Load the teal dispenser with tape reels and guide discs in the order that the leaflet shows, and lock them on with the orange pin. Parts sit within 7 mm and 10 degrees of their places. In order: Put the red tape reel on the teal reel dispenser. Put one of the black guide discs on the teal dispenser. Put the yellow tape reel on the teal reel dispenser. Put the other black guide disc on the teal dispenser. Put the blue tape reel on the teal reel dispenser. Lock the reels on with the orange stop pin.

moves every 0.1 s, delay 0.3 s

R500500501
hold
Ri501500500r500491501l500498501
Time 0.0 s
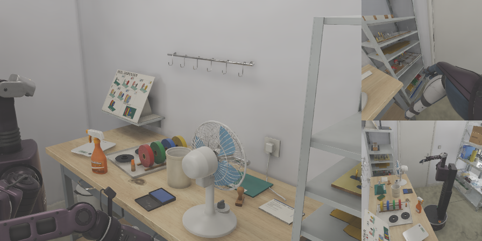C518 R483633425538567564582507444081t513490603i518589604m503590605r489590602l476588586e388597378

Rm501500500r500464495l502480506
Ri502500500m502500500r502446473l505455497
Rr502455456l506448474
Rl504465460
hold
Rl500499486
Rr500500498l501500498
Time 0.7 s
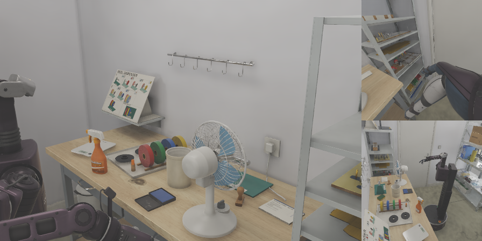C518 R483633425538567564582507444081t513490603i520589604m505590605r491534570l481536575e388597378

Rr500500498l501500498 B500501503
B499503511
Rr500500498l500500499 B498507522
Rl500500499 B496510534
R500499504 B495513545
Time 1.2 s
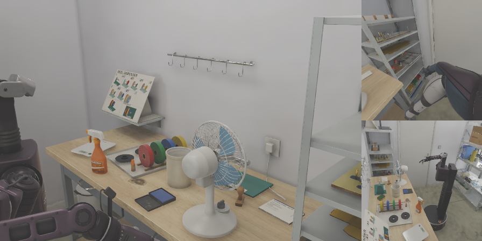C518 R483633426537567564583507444081t513489603i520589604m505590605r491533558l483532552e389597379

Rr500500499 B494516555
Rl500501500 B493519563
Rr500501499 B492521569
B491522575
B491523578
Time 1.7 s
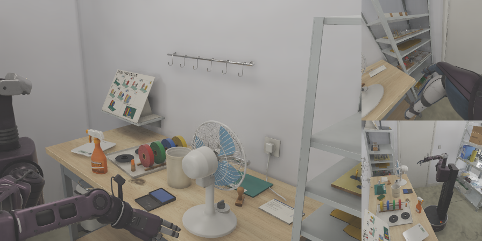C518 R486633451527567569590507458081t513489603i520589604m505590605r491533556l482532550e401597391

B490524581
B490524581
B490524581
B491523578
B491521573
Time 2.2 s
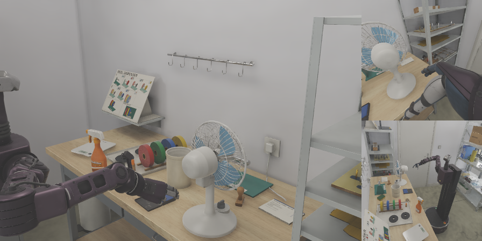C518 R481633496507567574599507484081t513489603i520589604m505590605r491534556l482533550e417597416

B492519567
B493517559
B495515551
B496512540
B497509531
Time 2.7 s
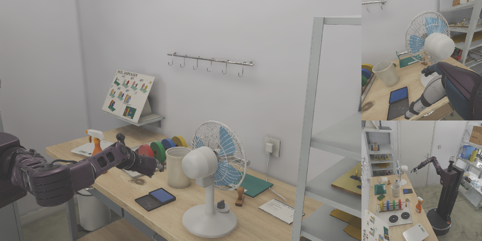C518 R465633536487567573599507511081t513489603i520589604m505590605r491534556l482533550e424597441

B498506519
hold
hold
hold
hold
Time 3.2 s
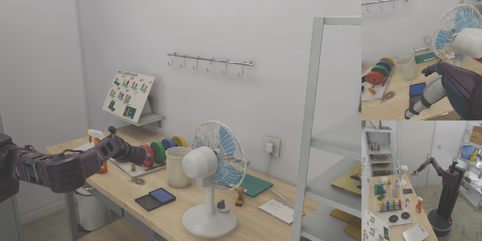C518 R455633553478567571597507523081t513489603i520589604m505590605r491534556l482533550e425597451

hold
hold
B501498503
B504494511
B507488523
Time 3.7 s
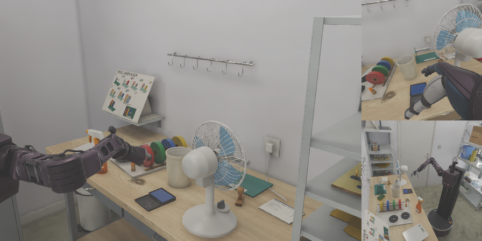C518 R455633552479567571597507523081t513489603i520589604m505590605r491534556l482533550e425597450

B511482535
B515476545
B519472554
B522468563
B525464570
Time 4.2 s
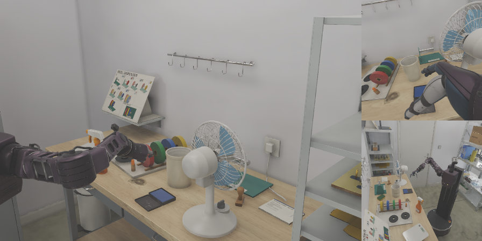C518 R457633563473567569595507530081t513489603i520589604m505590605r491534556l482533550e438597462

B527461575
B529459580
B529459582
B529459581
B528460580
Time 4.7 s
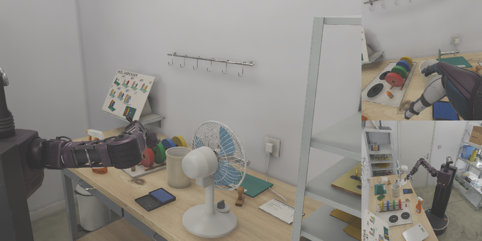C518 R460633599457567561585507552081t513489603i520589604m505590605r491534556l482533550e467597498

B527461577
B525464571
B523466564
B520471556
B517475548
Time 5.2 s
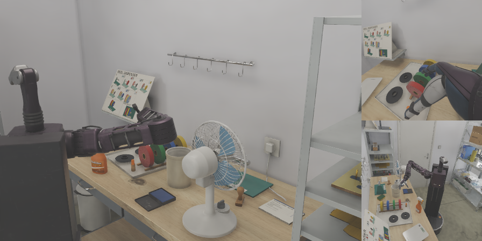C518 R452633640442567546566507574081t513489603i520589604m505590605r491534556l482533550e487597544

B512481537
B508486526
B504493514
hold
hold
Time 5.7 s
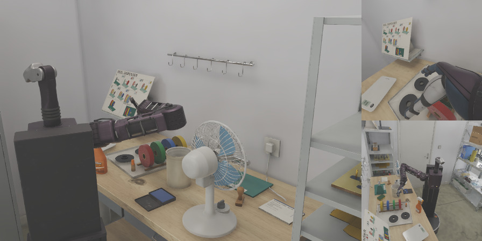C518 R441633665434567534552507585081t513489603i520589604m505590605r491534556l482533550e492597573

hold
hold
hold
hold
hold
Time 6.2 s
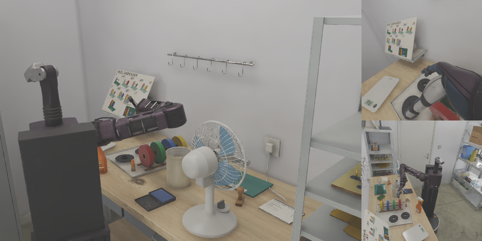C518 R439633665434567534551507586081t513489603i520589604m505590605r491534556l482533550e492597574

hold
R506490498498502497500t500511501i500486501m500488500
R515481496495504494500t500512501i500485501
R527478495491506491500t500513501i500487500m500488500
R534482498487508490500t500508500i500500499m500493500
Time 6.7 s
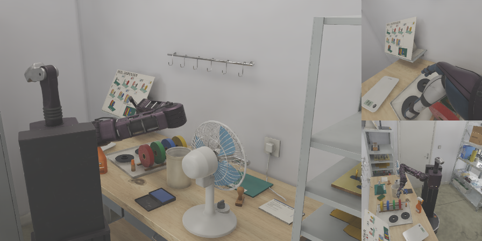C518 R440633666434567534551507586081t513490603i520589604m505589605r491534556l482533550e492596573

R533491506485510491500t500510500i500496500m500494499r500500499l500500499
R524502514484511492500t500504500m500496500r500500499
R511518516485511491500t500508500i500494501m500496500
R502531511487511489500t501520497i499488499m500490499r500500498l500500498
R496542495491510486500t500506500i500497500m500497500r500500501l501500500
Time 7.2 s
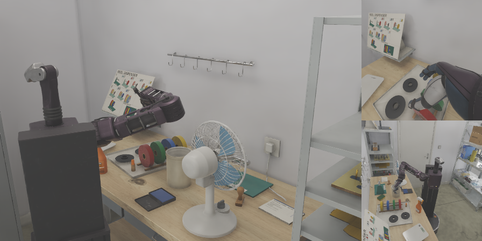C518 R454625666449581527563514576054t513507605i520574605m505573605r491534555l482533550e490588575

R494546480494508484500t500495500i500502500m500501500r500500501l500500501
R495547470497506483500e499500507
R497544469498504484500
R498536478499503488500e499502511
R498526487498502493500e496499514
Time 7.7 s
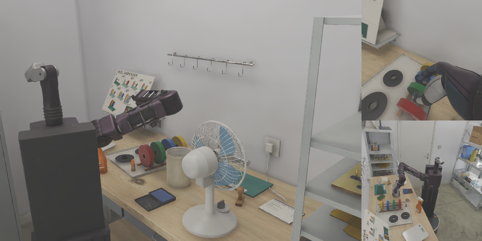C518 R456643664472594519577511562042t513514604i520568606m505569605r492534555l482533550e488587586

R498515495499501497500t500499500e497497509
hold
hold
hold
hold
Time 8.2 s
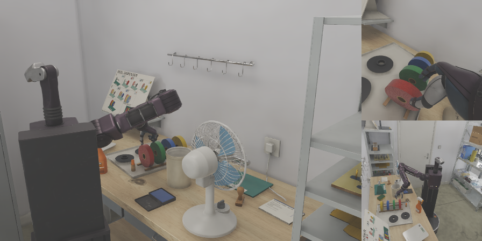C518 R456657656487597518581500559049t513508604i520570606m505571605r492534556l482533550e487587590

hold
R498499500
hold
R498500500
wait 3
R498506501499501499500t500505500i500496500m500495500e498500507
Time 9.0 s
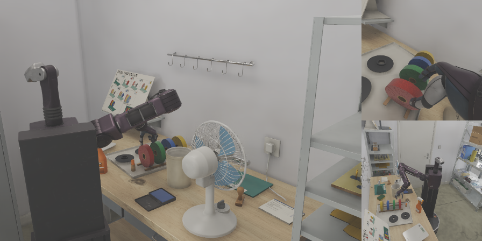C518 R456657656487597518581500559049t513508604i520570606m505571605r492534556l482533550e487587590

R498513502e497500512
R498516503t500505500i500496500m500495500e498504512
R497515502t500504500i500495500m500495500e500508510
R497513502t500504500i500495500m500495500
R498511501t500504500i500494500m500495500
R498507501t500504500i500494500m500495500
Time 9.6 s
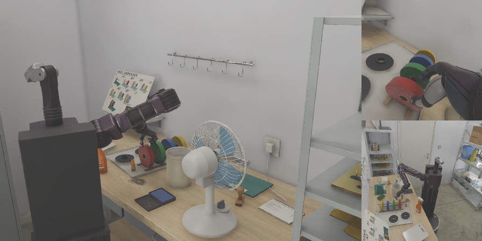C518 R456662657487598518581500558040t513513605i520566606m505566605r492534556l482533550e486589595

Rt500504500i500494500m500495500
Rt500504500i500494500m500495500
Rt500504500i500494500m500495500
Rt500505500i500494500m500495500
Rt499500500i500498499m500495500
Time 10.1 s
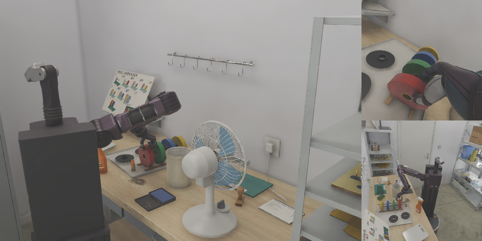C518 R455666658488598518581500558027t513518605i520557606m505558605r492534556l482533550e486591597

Rt500505499i500496499m500499500
Rt501512497i499494498m500497498r500500498l501500498
Rt502520495i499491498m500495497
Rt502520494i499490497m500493496r500500497
Ri499489497m499491497l501500498
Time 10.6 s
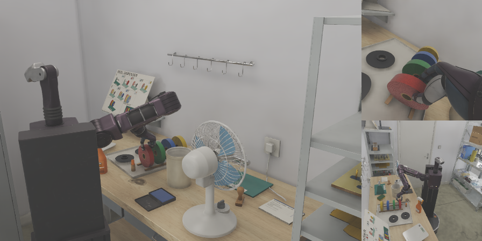C518 R455666658487598518581500558022t513520605i520553606m505554605r492534555l482533550e486591597

R499493500r500500498
R498483500i498489496r500500498l500500498
R500471501501501503500r500500498l500500498
R503462501501504508500
R510459502500506513500r500500498l500500498
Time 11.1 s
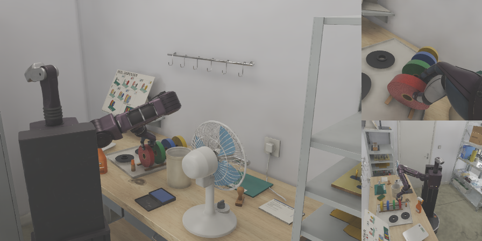C518 R455663658488598517581500558020t513521604i521553606m505554605r492534552l483533547e486589596

R516460501500507517500
R524463501500508519500
R532463499499509519500r500501498l500501499
R540465496498509516500
R546467492497510514500e502503474
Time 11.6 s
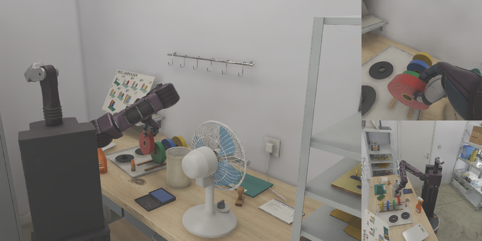C518 R461645659468593520584518550020t513521604i520553606m505553605r492533549l482533544e485578581

R550472489497511510500e503506480
R552475487496512507500
R552479485496512503500
R553481484496513500500
R552485482496513497500
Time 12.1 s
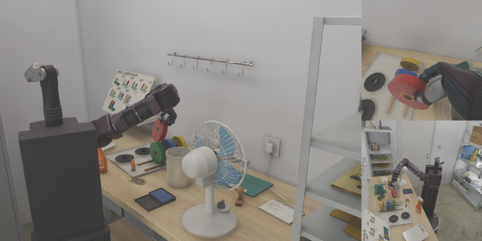C518 R484630655452585523586539534020t513521604i520553606m505553605r492534548l482534544e485578569

R552487481496513496500
R553489480496514494500
R553491479496514493500
R553493478496514491500
R552495478497514491500
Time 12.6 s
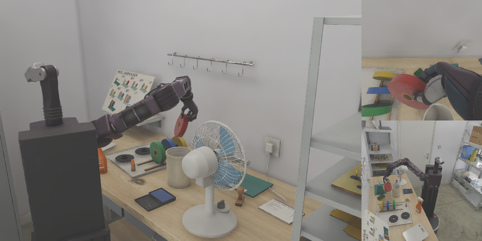C518 R511623647460588527592538512020t513521604i520553606m505553605r492534548l482534544e484577566

R551497477497514490500
R551498476498515489500
R551500475498515488500
R550502474498515487500
R549505473498515487500
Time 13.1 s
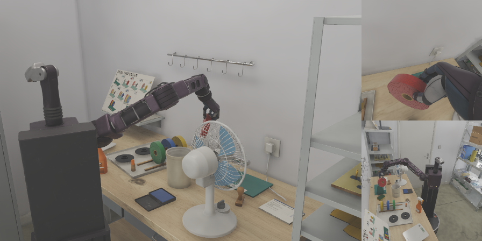C518 R538620636480593530596525488020t513521604i520553606m505553605r492534548l482534544e484577568

R549507472499516487500
R547510471500516487500
R545512470500516487500
R543516468500516488500
R540520467501516489500
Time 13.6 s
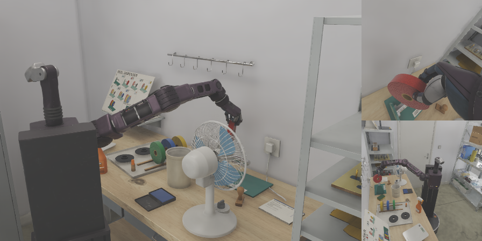C518 R564623622506595531593506463020t513521604i520553606m505553605r492534548l482534544e487581572

R534528466502517491500
R525535466502516494500
R510542470502515498500
R494545479502513503500
R483541488501510504500e502509492
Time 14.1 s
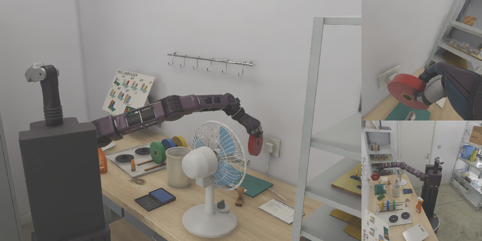C518 R584635606528591529579495439020t513521604i520553606m505553605r492534548l482534544e491593576

R480531495501507503500
R485519499500504502500
R491508500
hold
hold
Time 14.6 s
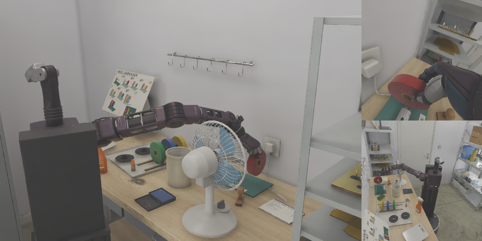C518 R580653599529592527569499428020t513521604i520553606m505553605r492534548l482534544e492596572

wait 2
R498498501
R497498502
Rt503520494m500492496r500501499l500501499
hold
R498498500
hold
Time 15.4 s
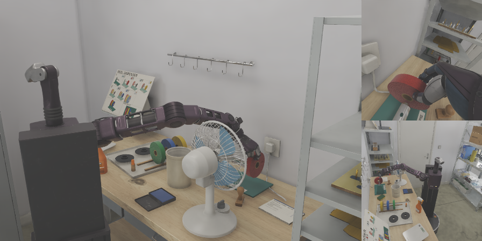C518 R579653599528592526569500428020t513521604i520553606m505553605r492534548l482534544e492596572

hold
R492499502501501500500
R487500504
R486499506
R488499508
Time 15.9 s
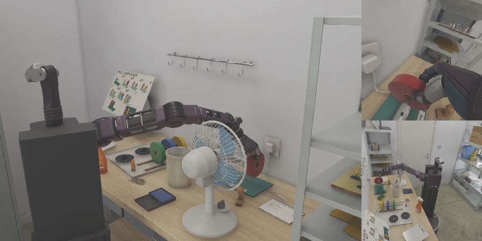C518 R579653600528592527569500428020t513521604i520553606m505553604r492535547l482535543e492595572

R488499512500500501500
R485499516499500502500
R482498520498500502500
R480498523498500502500
R479499524498500503500
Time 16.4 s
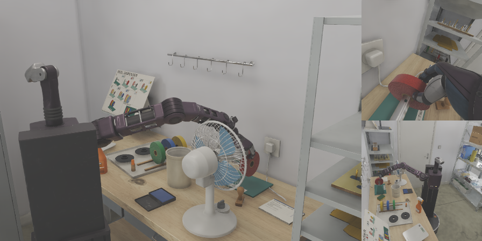C518 R573653604527593527568501427020t513521604i520553606m505553604r492535547l482535543e491591572

R479499524498500503500
R479498524498500502500
R479498523498500502500e500501510
R479498523498500502500
R480499523498500503500
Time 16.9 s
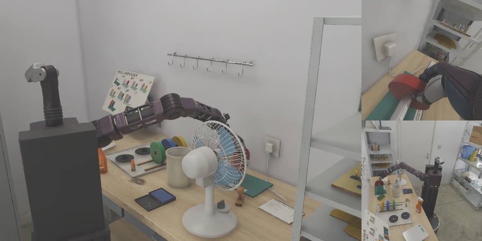C518 R563653615523594523568501427020t513521604i520553606m505553604r492535547l482535543e489588578

R482499521498500502500
R484499519498500502500
R489499512
hold
hold
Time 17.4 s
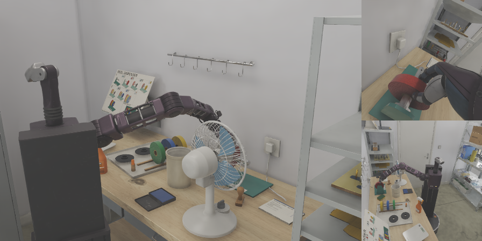C518 R554653625520596519568500427020t513521605i520553606m505553604r492535547l482535543e489588583

hold
hold
Rt502520494i498488496m500493497r499501500
hold
R499499499
hold
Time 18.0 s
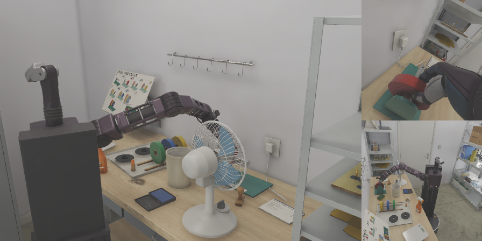C518 R553653627519596519568501427020t513521605i520553606m505553604r492535547l482535543e489589584

hold
hold
R498499501t501515496i498491497m500495498
R497499502t500505499i499497499m500498499
Rt500499500i500501500m500501500
R497499501t500497500i501503500m500503500
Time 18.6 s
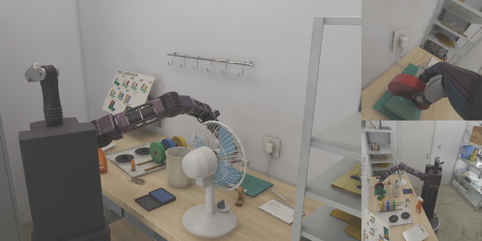C518 R554653626519596519568501427020t513521605i520553606m505553604r491536547l482535543e489589584

R497499501t500495500i500505500m500505500
R496497501t500484499i500518499m500518500r500500501l500499503e498497503
R495488499t500486500i500519500m500518501r500498505e495489502
R493477498500499500500t500490500i500514500r500499504l501498505e492481498
R489470500500493499500t500497500m500505500r501497504l500499502e491477491
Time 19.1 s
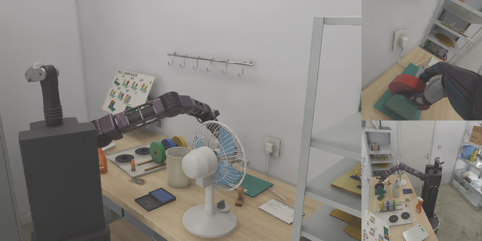C518 R553653627520596519568501427028t513516605i520557606m505557605r491536547l482535543e489588584

R484470504500487498500r501498503l501498503
R478477512500481496500r500499503
R472484521500477495500l501499502
R468491527499476494500e495490489
R466493530499476494500r500501501e497494492
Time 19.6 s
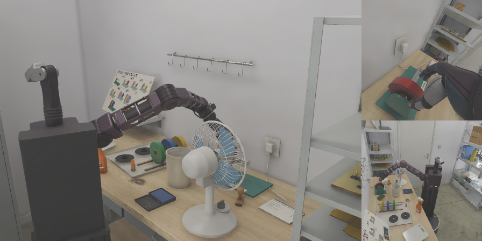C518 R548642628519596521576499435056t513505604i520574606m505574605r492533553l482533548e484577579

R466494532499476495500l500501501e498496496
R465494532498476495500
R464494533497476495500
R463494534496476495500
R464494534495476496500
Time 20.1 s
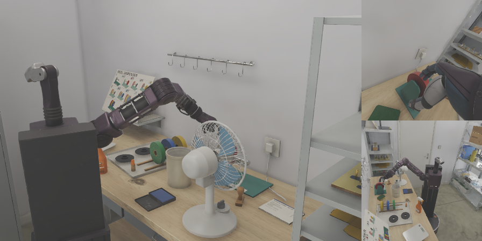C518 R533638641518594527595490471057t513504604i520574606m505574605r492534555l482533550e482572576

R464495533494476496500
R464495532494476497500
R464495531493476497500
R463495531493476498500
R463497530493476498500
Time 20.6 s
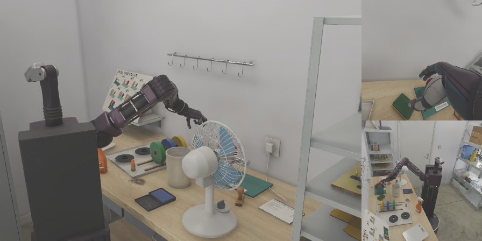C518 R515635657515595526598481512057t513504604i520574606m505574605r492534555l482533550e480570581

R463498529493476499500
R462499528492476499500
R462500525492477500500
R461502524492477501500
R460504522492476501500
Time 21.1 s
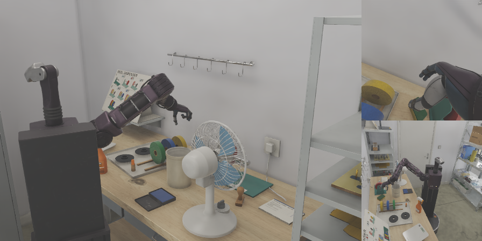C518 R497633671509598519584482552057t513504604i520574606m505574605r492534555l482533550e479571588

R459507520493476501500
R457509517493476502500
R455512515493476503500
R453517512494476503500
R452521510495476503500
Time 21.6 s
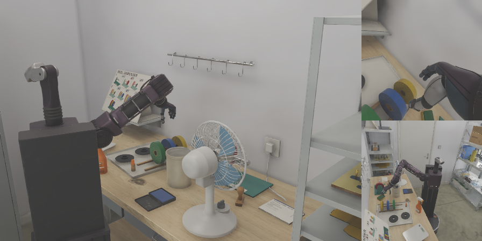C518 R478636682504600507556492582057t513504604i520574606m505574605r492534555l482533550e478574597

R450526506496476503500
R448530503497475502500
R447535500499476502500
R447538497500477502500
R448542494501477501500
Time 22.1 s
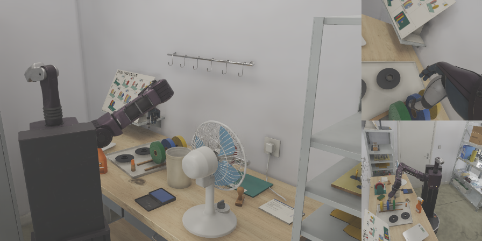C518 R454646686499600498518502598057t513504604i520574606m505574605r492534555l482533550e478583606

R451544492502478500500
R456545491503479500500t500501500
R463543491503480500500
R475534493502484500500
R486524495501488499500
